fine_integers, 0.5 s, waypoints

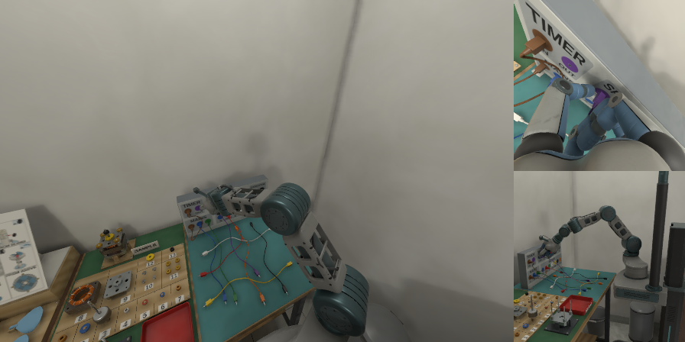R 697 54 184, 70 2 -71, 3 -100 0, 23, tips 0 -24 156, -23 0 94, 0 18 157, 17 0 122. Base. Camera 23 126 760, 78 -35 -51, -41 -91 0
69742,5417,18435,-28950,-370,-11906,2304,0,-2382,15599,-2282,0,9382,0,1822,15709,1719,0,12208,0,0,0

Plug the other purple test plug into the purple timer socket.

66315,4887,21470,-28611,-2838,-10850,2130,0,-2286,15742,-2372,0,9852,0,1808,15712,2423,0,10823,3,0,2
